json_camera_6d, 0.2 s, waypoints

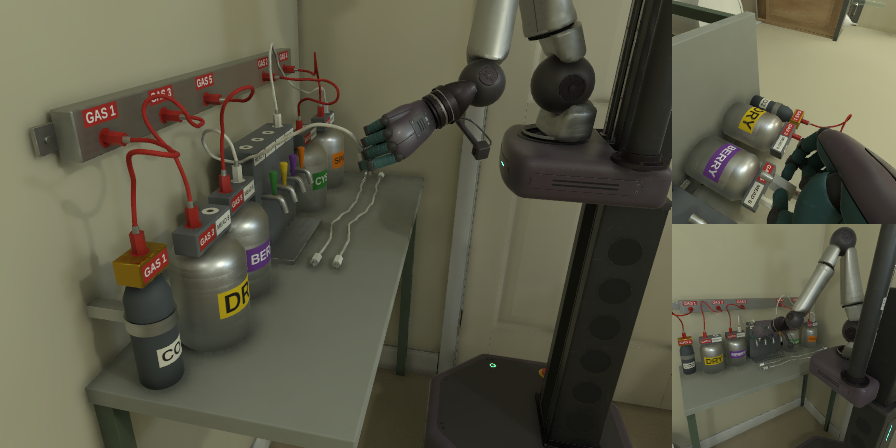R 42 -108 850, -80 28 53, -36 49 -80, 4, tips 19 32 108, 19 58 108, 7 45 63, -10 43 56, -22 42 51. Base. Camera 508, 0 -91 -41
{"arm": {"position": [0.042, -0.108, 0.850], "rotation": [0.478, 0.827, 0.295, -0.355, 0.490, -0.796], "gripper": 0.004, "thumb": [0.019, 0.032, 0.108], "index": [0.019, 0.058, 0.108], "middle": [0.007, 0.045, 0.063], "ring": [-0.010, 0.043, 0.056], "little": [-0.022, 0.042, 0.051]}, "base": [0.000, 0.000, 0.000]}

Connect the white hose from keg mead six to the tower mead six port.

{"arm": {"position": [0.036, -0.179, 0.822], "rotation": [0.329, 0.898, 0.293, -0.440, 0.421, -0.793], "gripper": 0.000, "thumb": [0.020, 0.056, 0.092], "index": [0.023, 0.036, 0.092], "middle": [0.007, 0.045, 0.063], "ring": [-0.010, 0.044, 0.056], "little": [-0.022, 0.042, 0.051]}, "base": [0.000, 0.000, 0.000]}
